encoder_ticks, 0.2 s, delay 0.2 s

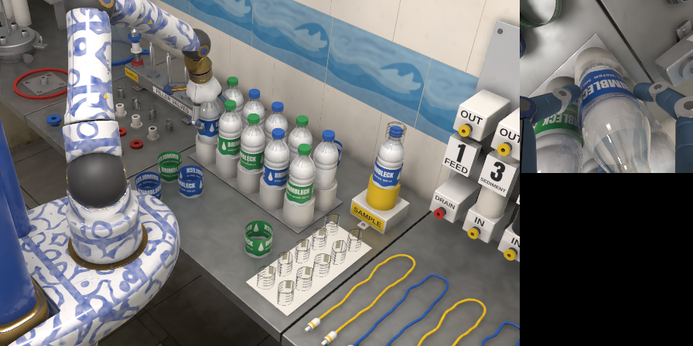R joints -60 40 -44 103 44 39 -27, 522 236 140, 22 9 -97, 91 35 24, 66, tips 0 -40 146, 36 21 146, -36 21 147. Torso joints 581. Base. Camera -342 -814 1027, 56 55 -62, 72 -69 4
1364,2506,1546,3223,2545,2493,1738,66,0,-40,146,36,21,146,-36,21,147,581,0,0,2048

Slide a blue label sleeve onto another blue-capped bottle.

1356,2494,1534,3219,2530,2508,1750,71,0,-42,146,39,22,147,-39,22,147,581,0,0,2048
